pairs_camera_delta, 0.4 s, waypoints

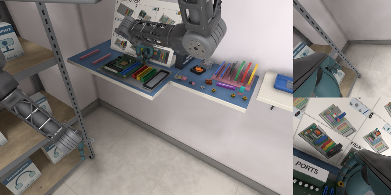R -16 -196 937, -1 77 64, 72 -44 54, 9, tips 13 34 123, 24 58 125, 7 58 124, -10 40 63. L -309 242 851, -1 77 64, 34 60 -72, 96, tips 15 12 123, 21 -106 124, 4 -106 125, -13 -107 122. Camera 1364, 0 -77 -64

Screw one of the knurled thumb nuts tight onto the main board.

R: position x=+1 y=-1 z=+1 rotation rx=+0.2 ry=-32.6 rz=-27.7 grip=+4 thumb thumb_x=+1 thumb_y=-2 thumb_z=+0 index index_x=+0 index_y=+2 index_z=+0 middle middle_x=+0 middle_y=+3 middle_z=+0 ring ring_x=+0 ring_y=+0 ring_z=+0 | L: position x=+1 y=+0 z=+0
